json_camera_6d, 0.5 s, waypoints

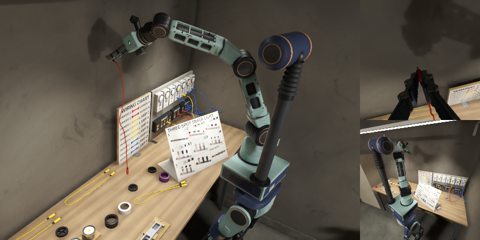R -280 -267 1184, -76 26 60, 49 -37 78, 11. Base. Camera 1036, 10 -87 -48
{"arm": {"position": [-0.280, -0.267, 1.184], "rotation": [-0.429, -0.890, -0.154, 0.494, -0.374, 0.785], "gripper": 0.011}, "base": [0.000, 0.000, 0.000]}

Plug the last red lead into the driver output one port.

{"arm": {"position": [-0.280, -0.267, 1.184], "rotation": [-0.429, -0.890, -0.155, 0.494, -0.374, 0.785], "gripper": 0.000}, "base": [0.000, 0.000, 0.000]}
